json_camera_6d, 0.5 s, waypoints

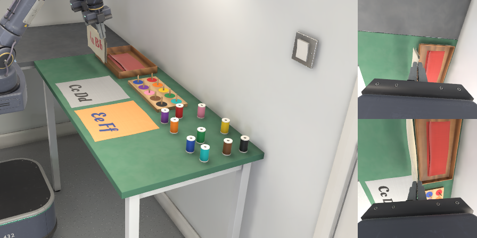R -341 -374 1990, 11 82 56, 87 -35 34, 2. L -437 -464 2139, 12 82 56, 87 -36 34, 2. Base. Camera 1617, 6 -87 -48
{"right": {"position": [-0.341, -0.374, 1.990], "rotation": [-0.479, -0.447, 0.755, 0.870, -0.354, 0.343], "gripper": 0.002}, "left": {"position": [-0.437, -0.464, 2.139], "rotation": [-0.480, -0.447, 0.755, 0.870, -0.355, 0.343], "gripper": 0.002}, "base": [0.000, 0.000, 0.000]}

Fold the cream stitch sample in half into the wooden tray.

{"right": {"position": [-0.262, -0.381, 2.014], "rotation": [-0.481, -0.447, 0.754, 0.841, -0.479, 0.252], "gripper": 0.003}, "left": {"position": [-0.356, -0.472, 2.163], "rotation": [-0.480, -0.446, 0.756, 0.841, -0.479, 0.251], "gripper": 0.003}, "base": [0.000, 0.000, 0.000]}
